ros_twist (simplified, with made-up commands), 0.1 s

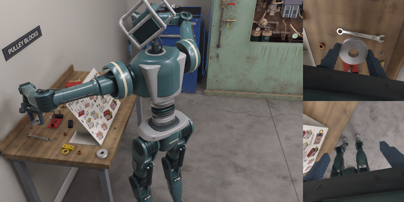R 396 -128 350, 0 0 -100, 0 -100 0, 110. L 384 567 128, 0 0 -100, 83 56 0, 57. Base. Camera -981 703 1042, 69 -46 -56, -57 -82 -4

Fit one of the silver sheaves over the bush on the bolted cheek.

right_twist: {linear: {x: 0.000, y: 0.000, z: 0.000}, angular: {x: 0.00, y: 0.00, z: 0.00}}
right_gripper: {position: 0.110}
left_twist: {linear: {x: 0.160, y: -0.174, z: 0.004}, angular: {x: 0.02, y: -0.01, z: -0.19}}
left_gripper: {position: 0.047}
cmd_vel: {linear: {x: 0.000, y: 0.000}, angular: {z: 0.00}}
